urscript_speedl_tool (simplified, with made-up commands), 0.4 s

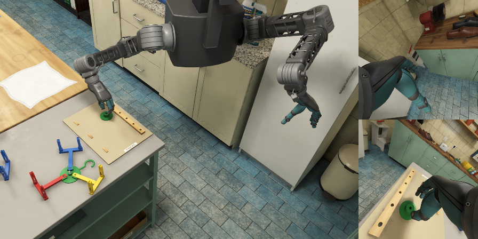R -263 1076 1100, 0 100 1, 70 1 -71, 46, tips 15 16 124, 24 77 126, 6 78 125, -10 40 66. L 512 833 825, -7 99 -7, -100 -7 -2, 96, tips 15 12 123, 21 -106 124, 4 -106 125, -13 -107 122. Base. Camera 1149, 6 72 70, 100 -8 0

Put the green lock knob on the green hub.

right: speedl(in_tool([-0.001, 0.000, 0.096, 0.00, 0.00, 0.00]), a=5)
right: rq_move(162)
right: set_thumb([0.000, 0.017, 0.000])
right: set_index([0.000, -0.015, 0.000])
right: set_middle([0.000, -0.012, 0.000])
right: set_ring([0.000, 0.000, 0.000])
left: speedl(in_tool([0.000, 0.000, 0.000, 0.00, 0.00, 0.00]), a=5)
left: rq_move(0)
left: set_thumb([0.000, 0.000, 0.000])
left: set_index([0.000, 0.000, 0.000])
left: set_middle([0.000, 0.000, 0.000])
left: set_ring([0.000, 0.000, 0.000])
set_base([0.000, 0.000, 0.000])
